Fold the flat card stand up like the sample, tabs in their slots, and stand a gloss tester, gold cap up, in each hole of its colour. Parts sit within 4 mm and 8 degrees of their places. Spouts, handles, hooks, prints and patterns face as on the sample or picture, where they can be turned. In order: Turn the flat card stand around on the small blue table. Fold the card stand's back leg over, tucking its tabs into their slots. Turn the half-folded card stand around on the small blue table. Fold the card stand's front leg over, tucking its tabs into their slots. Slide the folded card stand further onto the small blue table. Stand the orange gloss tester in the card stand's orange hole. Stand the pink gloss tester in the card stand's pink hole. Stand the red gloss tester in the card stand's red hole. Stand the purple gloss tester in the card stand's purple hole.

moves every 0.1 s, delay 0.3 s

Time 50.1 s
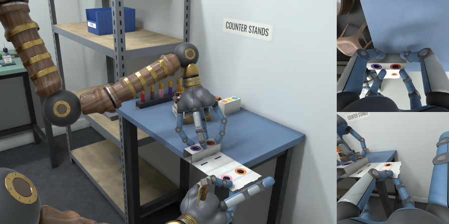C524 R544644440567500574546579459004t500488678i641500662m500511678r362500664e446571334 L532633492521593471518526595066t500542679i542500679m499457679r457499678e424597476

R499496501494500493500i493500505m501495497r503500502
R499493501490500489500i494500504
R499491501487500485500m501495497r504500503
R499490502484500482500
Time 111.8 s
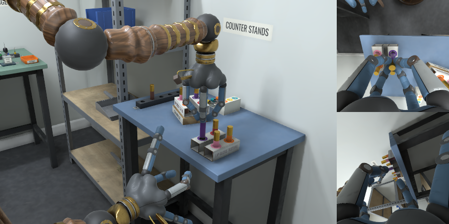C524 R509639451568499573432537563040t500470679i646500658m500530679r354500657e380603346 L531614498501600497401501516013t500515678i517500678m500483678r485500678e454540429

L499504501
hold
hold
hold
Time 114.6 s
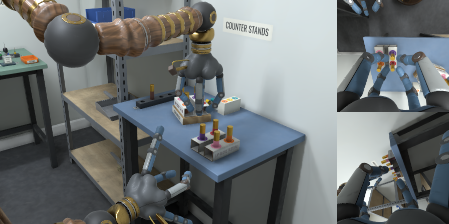C524 R509639451568499573432537563040t500470679i646500658m500530679r354500657e380603346 L527604495502600500401502516036t500527679i528500679m500472679r473500679e451537424

hold
hold
hold
hold
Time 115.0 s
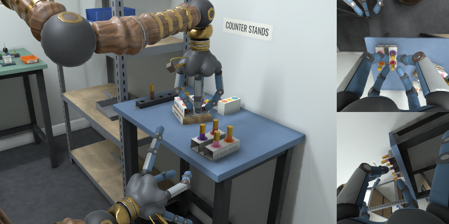C524 R509639451568499573432537563040t500470679i646500658m500530679r354500657e380603346 L526603495503600500401503516036t500527679i528500679m500472679r473500679e449536423

hold
hold
hold
hold
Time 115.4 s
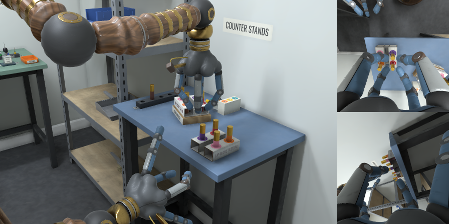C524 R509639451568499573432537563040t500470679i646500658m500530679r354500657e380603346 L526603495503600500401503516036t500527679i528500679m500472679r473500679e450536423

hold
hold
hold
hold
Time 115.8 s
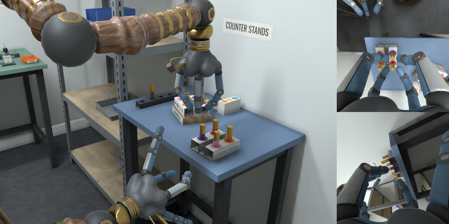C524 R509639451568499573432537563040t500470679i646500658m500530679r354500657e380603346 L526603495503600500401503516036t500527679i528500679m500472679r473500679e450536423

done
